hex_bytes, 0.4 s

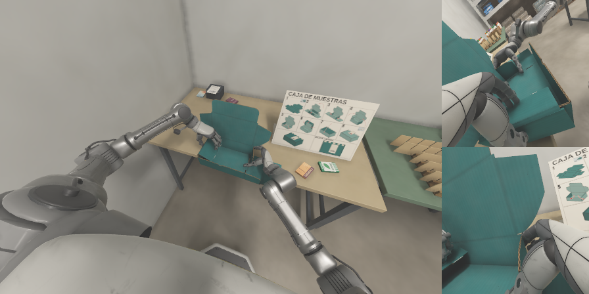R 145 622 476, -71 54 45, 36 -27 89, 100, tips 9 -6 133, 24 110 136, 7 111 135, -12 111 132. L -63 591 512, 9 100 0, -98 8 19, 54, tips 13 -17 134, 25 -87 135, 7 -89 135, -11 -86 131. Base. Camera 1439, 0 76 65, 100 0 0

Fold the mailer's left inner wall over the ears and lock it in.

8008008008008008002DB8008008008008008008008008008008008008378148846AB837984ACB8027D88028008288007FF826800800830800800800800
